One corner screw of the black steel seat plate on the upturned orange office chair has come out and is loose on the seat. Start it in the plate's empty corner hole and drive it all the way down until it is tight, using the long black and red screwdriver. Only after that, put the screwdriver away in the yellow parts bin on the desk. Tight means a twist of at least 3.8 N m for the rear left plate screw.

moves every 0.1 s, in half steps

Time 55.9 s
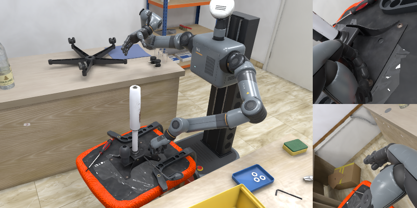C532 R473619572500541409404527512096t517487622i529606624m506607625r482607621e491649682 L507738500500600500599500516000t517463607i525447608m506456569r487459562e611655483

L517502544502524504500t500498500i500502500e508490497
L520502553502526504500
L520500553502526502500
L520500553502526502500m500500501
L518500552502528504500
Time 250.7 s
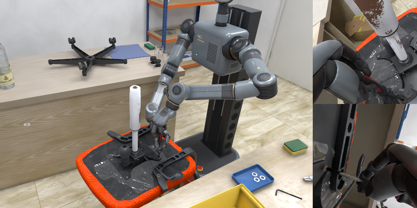C532 R510721488470550419594500465000t517544623i524554626m506547624r487554620e523671614 L509690488502599510581492558018t523470623i525436624m506434624r487460562e615620480

L502500502503594510500t493489497r500500497e519440496
Re500498504 L502500500501586508500t492489497e494432499
L502500496501574508500t492488496i500503499m500506498r500499498
L503500494501564506500
L500500496501562506500e474494499
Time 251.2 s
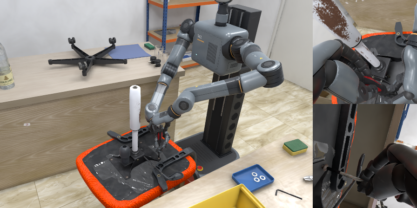C532 R510721488470550419594500465000t517545623i524554626m506547625r487554620e523671614 L509690488501600510599500488018t522471623i525437624m506434624r487459558e615608480

L500500500501568506500t491488496r500499499
L498500502501574506500
L500500504503580506500e452536500
L500500502503592506500
L500500502501606508500t491489496m500506498r500499499
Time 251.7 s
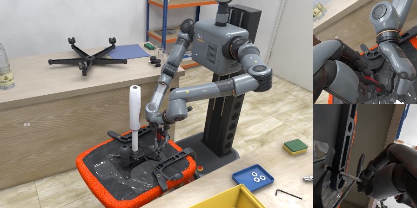C532 R509721488470550419594500465000t517545623i524554626m506547625r487554620e523671614 L509690488500600510568507427018t520470623i525437623m506433624r487458557e604615480

L498500502501612508500
L498500502501616508500e385530533
L500500502501616508500
L500498502501614508500t493490497m500506499
L500498502500586504500t497496499i500501500m500503500
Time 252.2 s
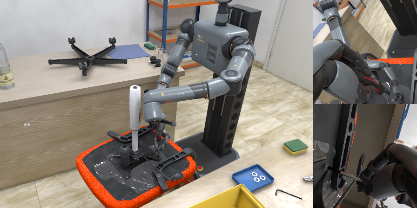C532 R509721489470550419594500465000t517544623i524554625m506547625r487554620e523671615 L509690488500599511471511405019t518470623i525437623m506432624r486457556e578623488

L498498502498544502500t501500500i500499500m500501500
Lt501501500m500499500
L502500500498498500500t499502500i500499500m500498500e496492498
L500500500498462496500t498502500i500498500e526492485
L500500500499418492500t498504500i500496500m500497500
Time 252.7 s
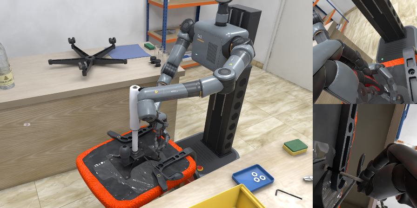C532 R509721489470550419594500465000t517544623i524553625m506547625r487554620e523671614 L509690488501600510465509407024t519473623i525434624m506430624r486457556e576622489

L502500500499392490500t498511500i501490500m500491500r500502504e594488457
L502500498499384490500t499510500i501488500m500490500r500503506
Rt501513495 L500498500499384492500t499507500i501489500m500494500r500502507
Rt501508497i499491497m500497498 L498498502499384492500i500497500m500501500r500501506e601460478
Rt500505498i499493498m500498499 L500498502501396492500r500500504
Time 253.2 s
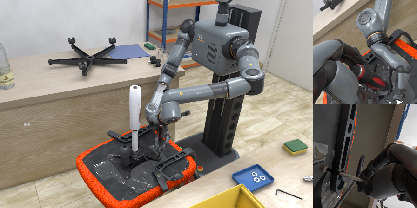C532 R510721488470550419594500466000t517545623i524553625m506547625r487554620e523671614 L509691488502600509555506417045t518483623i527421624m506420624r487460563e602616480

L502498502500416496500i500503500r500500503
Re500502500 L500500502498424496500e540450499
L500498502498430496500
L500496502500438496500
L500498504500444496500
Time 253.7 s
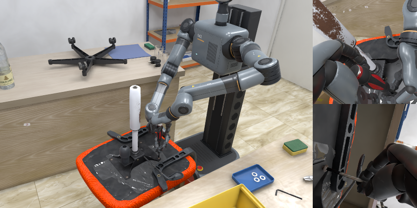C532 R510721489470550419594500466000t517544623i524554626m506547625r487554620e523671614 L509691488502599510597500477043t517483623i526423624m506423624r487460567e612605480

L500500504498444496500e520510500
L500500504498438496500e524540499
Re498502502 L500502504498426496500e520564500
L498500502499416494500t499499500m500501500
L498500500499402492500t500498500i500500501
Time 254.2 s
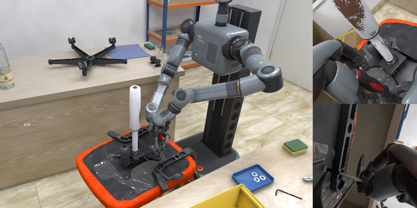C532 R510721489470550419594500466000t517544623i524554626m506547625r487554620e523671615 L509691488502599511590494544043t517483623i526423624m506423624r487460567e616615480

L496498500497390492500t500494500i500502501m500503500r500500498
L498500502497386490500t500497500i500503500r500500501
L498498502497388490500i500502500m500501500r500500501
L500498502497424492500t500493499i500504499m500503499r500500499
L500498502497470494500t501487498i500506499m500506499r500500497
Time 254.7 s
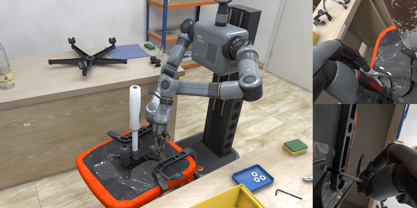C532 R510721489470550419594500465000t517543623i524554626m506547625r487554620e523671615 L508690488500599510517490598036t517479623i526426624m506426624r487460567e600626482

Lt501485497i499507499m500507498
Rt501508497i499492497 Li500506499m500506499r500500497
Rt501510496i499491496m500497498 Lt500505501i500497501m500498501r500500502
Rt501512496i499490496 L500500500500502500500t500501501i500499501m500500501
Rt501513495i499489496m500496498 L500500498500504500500t501494499i500502500m500502500r500499500
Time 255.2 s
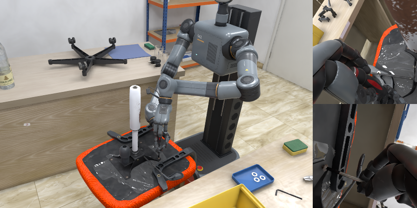C532 R510721488470550419594500465000t517544623i524553625m506547624r487554620e523671614 L508690488501600510515490598028t517475623i526429624m506430624r487460565e598626482

Rt501514495i499488496m500496498 L500500498500508500500t501486497i500506499m500506499r500500497e506490497
Rt501514494 L500502498502514502500r500500497
L500502498502546504500t501487497i500506499m500507498r500500497
L502502500501584508500r500500497
L506502503501608510500
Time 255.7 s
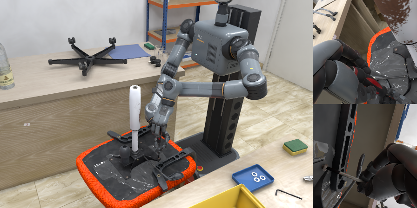C532 R509721488470550419594500465000t517544623i524554626m506546624r487554620e523671614 L508690488501599510548490587021t520471623i525432624m506433624r487459561e606622481

L506502503503614510500t497488497r500500497e571456496
Ri499488495 L504502502503602510500i500507498m500503499
L502502500503590510500e526458499
L504502500501582508500t494488496r500499498
L502502498501574506500
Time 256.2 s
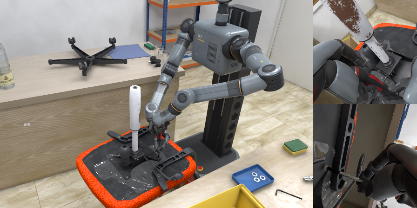C532 R509721489470550419594500465000t517544623i524553625m506546624r487554620e523671614 L509690488502600510599497517020t521470623i525432624m506435623r487459558e617612480

L502504496501568506500
L500504498501564506500t493488496r500498499
L500502500501566506500e470508498
L500502502501574506500
L500502504503578506500
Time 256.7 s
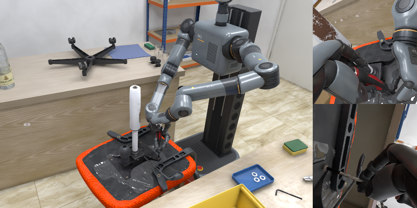C532 R510721488470550419594500465000t517544623i524553625m506546624r487554620e523671614 L509690488501600509590503456020t520470623i526431624m506435623r486457556e612611480

L500502502503588506500t493489496e441538503
L500504502501602506500
L500502502501612508500
Rt501511496i499490496m500497498 L500502504501614508500
Rt500506498i499492497m500498499 L500502504501616508500e385522539
